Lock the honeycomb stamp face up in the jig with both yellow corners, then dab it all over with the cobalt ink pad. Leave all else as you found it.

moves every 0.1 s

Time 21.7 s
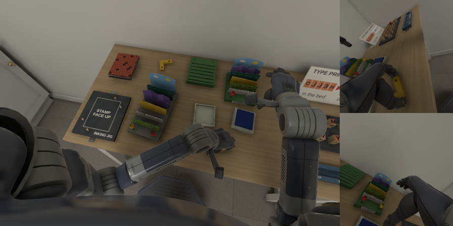C562 R580616334511591541531458585096t515488623i521606624m504606625r487607622l472604602e573627228 L545661294502600501406502465062t515491624i524414625m506414625r490460560l479460554e450631258 E512562

L499495499m500506499r500499497l500500498
L499489500500499500500
L496479503500497498500
L491471507501494497500r500499498l500499499
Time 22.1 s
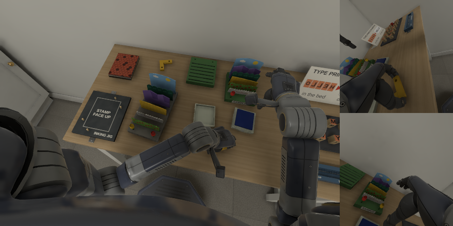C562 R580616334511591541531458585096t515488623i521606624m504606625r487607622l472604602e573627228 L545656295503600501407503463062t515491624i523414625m506414625r490459558l479460552e451631258 E512562

R499499499 L485472512502489495500
L481477516503485493500
L479479518503484492500r499498499l500499499
L478480518503483492500
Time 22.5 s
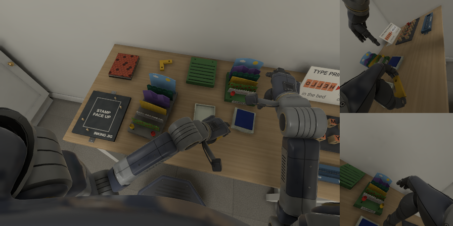C562 R580616334511591541531458585096t515488623i521606624m504606625r487607622l472604602e573627228 L538645302512599506417513446062t515491624i523414625m506414625r490458556l478459551e446631255 E512562

L478481518503483492500
L477481518503483492500
L477480518502483493500
L477480518502483494500
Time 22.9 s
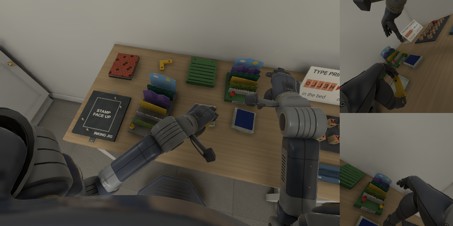C562 R580616334511591541531458585096t515488623i521606624m504606625r487607622l472604602e573627228 L528636311521597514437525427062t515491624i523414625m506414625r490457556l478458551e440630250 E512562

L476480518502483494500
L475479517502483494500
L475479517501482494500
L474480517501482495500
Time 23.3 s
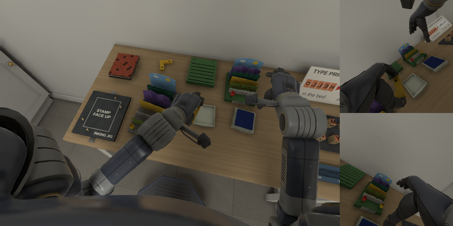C562 R580616334511591541531458585096t515488623i521606624m504606625r487607622l472604602e573627228 L517627319525594523461532413062t515491624i523414625m506414625r490457556l478458551e439630248 E512562

L474482517500482496500
L474485517500482496500
L473489516499482497500
L473492515498482498500
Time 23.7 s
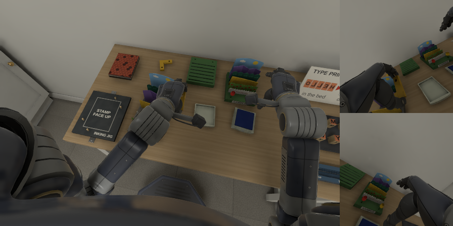C562 R580616334511591541531458585096t515488623i521606624m504606625r487607622l472604602e573627228 L506620327524593529489533406062t515491624i523414625m506414625r490457556l478458551e441630249 E512562

L472494516498481498500
L472496516498481497500
L472497514499482497500
L471498513499482498500
